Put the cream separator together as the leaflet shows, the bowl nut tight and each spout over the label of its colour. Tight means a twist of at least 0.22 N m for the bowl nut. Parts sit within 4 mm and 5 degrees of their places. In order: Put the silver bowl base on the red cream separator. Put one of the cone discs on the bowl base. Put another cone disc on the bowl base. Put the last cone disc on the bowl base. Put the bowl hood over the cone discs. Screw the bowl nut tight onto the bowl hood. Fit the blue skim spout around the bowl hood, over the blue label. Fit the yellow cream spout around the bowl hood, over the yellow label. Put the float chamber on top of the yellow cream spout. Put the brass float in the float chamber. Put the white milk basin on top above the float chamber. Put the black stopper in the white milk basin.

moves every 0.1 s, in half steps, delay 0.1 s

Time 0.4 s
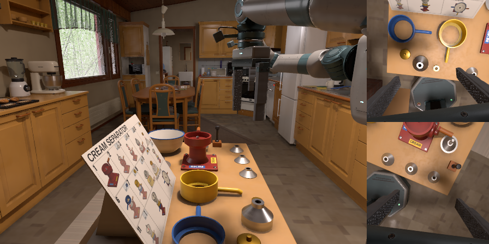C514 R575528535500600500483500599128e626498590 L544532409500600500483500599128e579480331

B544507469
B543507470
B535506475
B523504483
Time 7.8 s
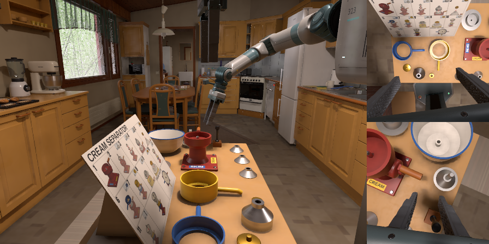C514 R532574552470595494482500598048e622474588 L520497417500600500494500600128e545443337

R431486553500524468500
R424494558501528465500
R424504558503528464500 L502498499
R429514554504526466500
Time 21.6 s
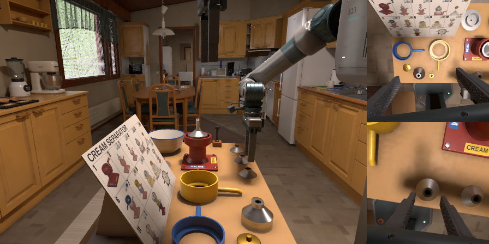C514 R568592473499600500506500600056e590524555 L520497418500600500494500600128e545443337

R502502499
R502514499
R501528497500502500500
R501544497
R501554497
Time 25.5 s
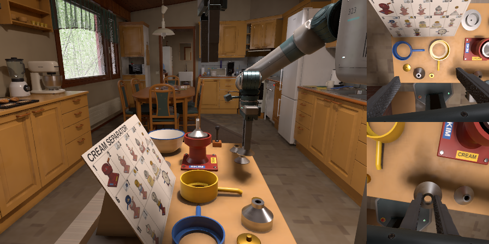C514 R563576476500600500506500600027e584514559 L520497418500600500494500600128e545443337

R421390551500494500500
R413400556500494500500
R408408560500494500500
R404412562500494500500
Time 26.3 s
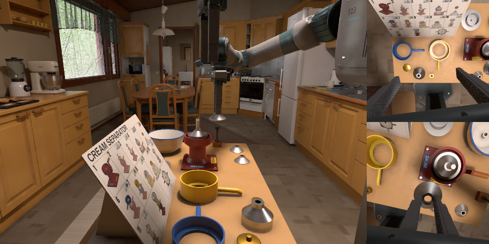C514 R536547494500600500499500600027e580494566 L520497418500600500494500600128e545443337

R404482562501494502500
R427532548
R455570528501496502500
R482582514
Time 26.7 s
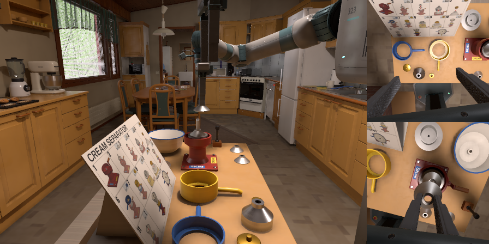C514 R521543504501600499495501600027e577488566 L520497417500600500494500600128e545443337

R495572504
R500544500
R503522497
hold
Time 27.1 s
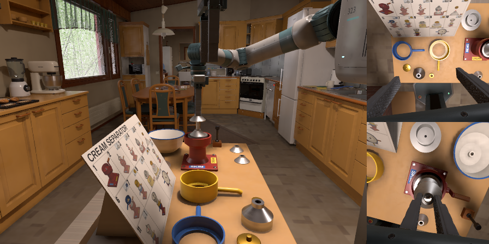C514 R518555506500600500494500600027e579493565 L520497418500600500494500600128e545443337

hold
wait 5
R504496499
hold
hold
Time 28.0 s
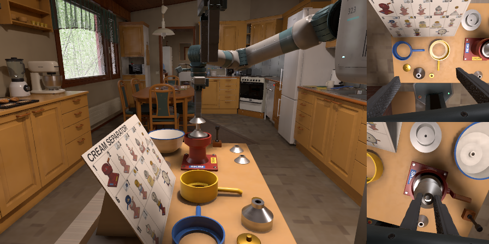C514 R518555506500600500494500600027e579493565 L520497418500600500494500600128e545443337

R504500499
R504504499
R504510499
R503512497
R501512497
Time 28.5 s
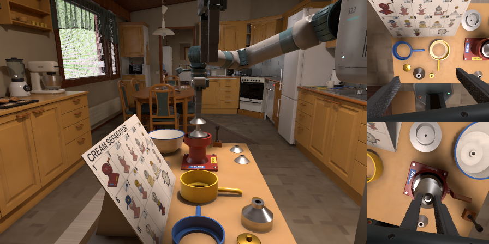C514 R518557506500600500494500600027e579494565 L520497418500600500494500600128e545443337

R501512497
R501512497
R502512499
R502512499
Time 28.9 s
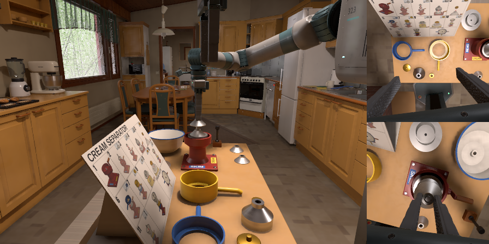C514 R518559506500600500494500600027e579494565 L520497418500600500494500600128e545443337

R502512499
R504514499
R503514497
R503514497
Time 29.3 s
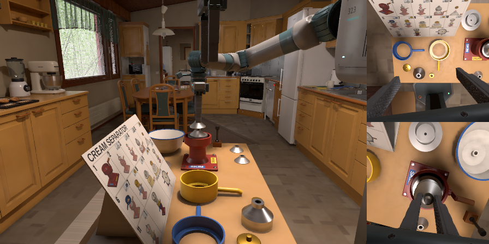C514 R518561506500600500494500600027e580495565 L520497418500600500494500600128e545443337

R503512497
R502512499
R502512499
R502512499
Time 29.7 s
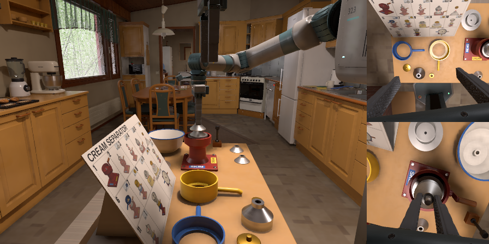C514 R518564506500600500494500600027e580496565 L520497418500600500494500600128e545443337

R502514499
R502514499
R504514499
R503512497
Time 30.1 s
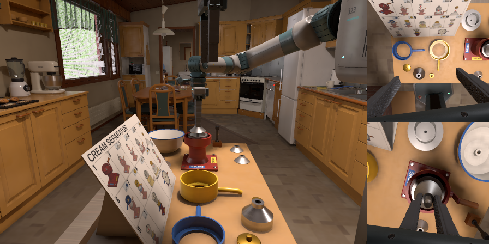C514 R518567506500600500494500600027e580497565 L520497418500600500494500600128e545443337

R503512497
R501510497
hold
hold
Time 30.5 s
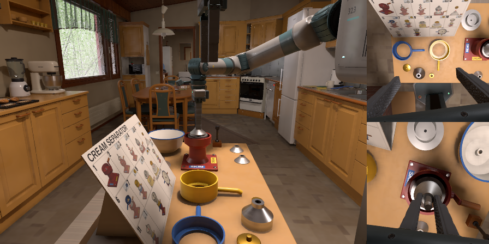C514 R518569506500600500494500600027e580498564 L520497418500600500494500600128e545443337

hold
R502500499500500500517
hold
hold
hold
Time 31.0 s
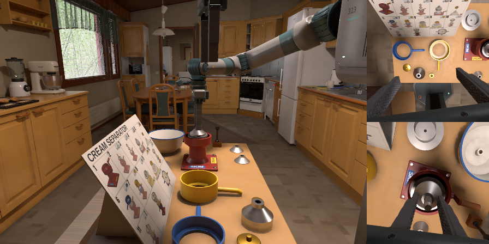C514 R518569506500600500494500600044e580498564 L520497418500600500494500600128e545443337

R503486497
R503468497
R501444497
R502422499
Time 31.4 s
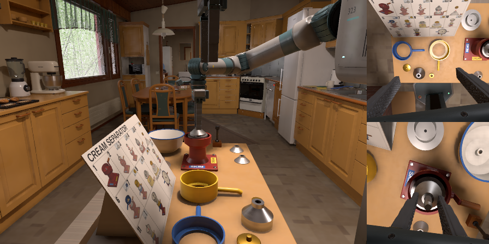C514 R518568506500600500494500600044e580498564 L520497418500600500494500600128e545443337

R515420500
R539432500
R569468501
R593512502
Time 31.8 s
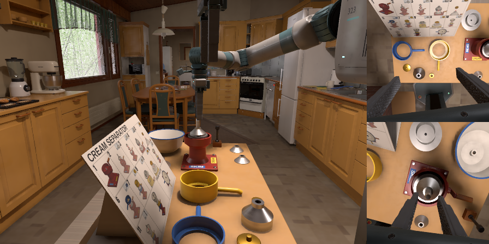C514 R520556506500600500494500600044e580493566 L520497417500600500494500600128e545443337

R609550504
R617570503
R620578504500500500512
R621580501
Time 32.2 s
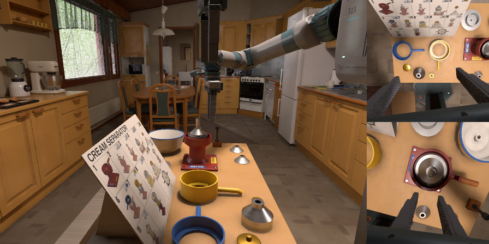C514 R535561507499600500494500600044e590493572 L520497418500600500494500600128e545443337

R622580503
R622578503
R617580503
R608584502
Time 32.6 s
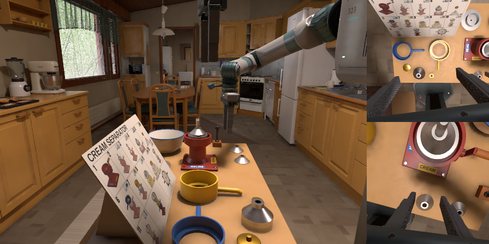C514 R557576508499600500494500600056e603494578 L520497417500600500494500600128e545443337

R589580501
R558572501
R532552500
R514530499
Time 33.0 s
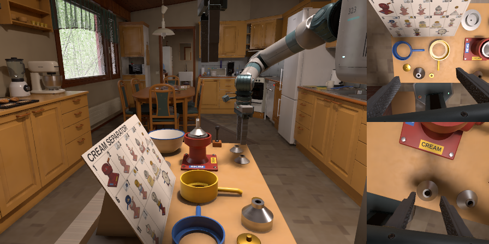C514 R569588508499600500494500600056e608496579 L520497418500600500494500600128e545443337

hold
hold
hold
hold
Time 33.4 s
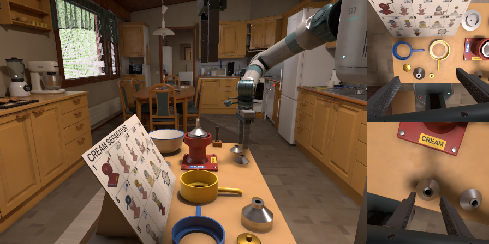C514 R571592508499600500494500600056e609498579 L520497418500600500494500600128e545443337

R501514497
R499530498
R499548498
R499556498
R502554499
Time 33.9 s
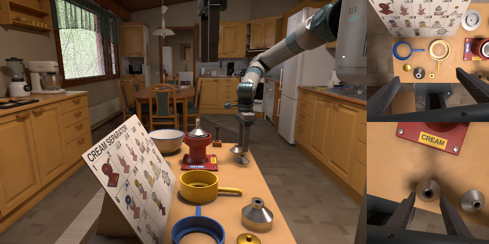C514 R570597508500600500494500600056e609501578 L520497418500600500494500600128e545443337

R502544499
R504528499
hold
hold
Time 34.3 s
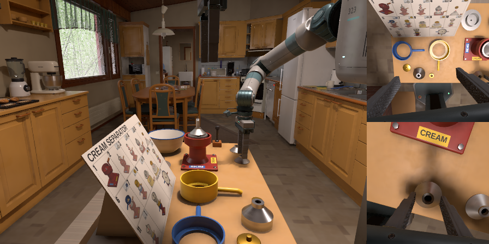C514 R570604508500600500494500600056e609504577 L520497418500600500494500600128e545443337

hold
hold
R499498498502500499460
R501498497502500499460
R501498497500500500460
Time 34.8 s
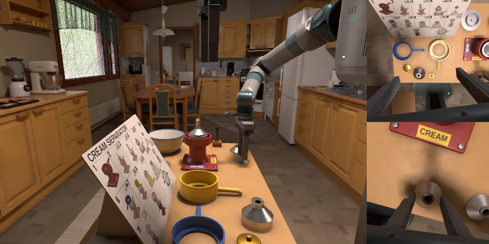C514 R570604508500600500494500600032e609504576 L520497418500600500494500600128e545443337

R502500499500500500490
R502500499500500500490
R502500499500500500490
hold
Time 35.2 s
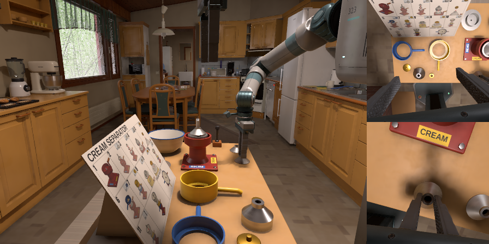C514 R570604508500600500494500600026e609504576 L520497418500600500494500600128e545443337

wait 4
R502478499
R500452500
R496414500
R490384497
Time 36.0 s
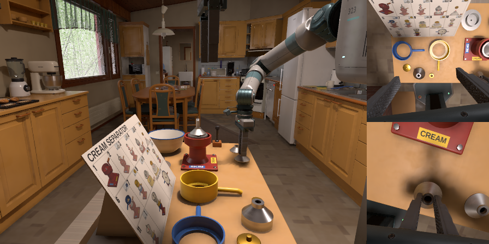C514 R570598508500600500494500600026e609501578 L520497418500600500494500600128e545443337

R479364495
R464358497
R447360495
R432366497e453458495
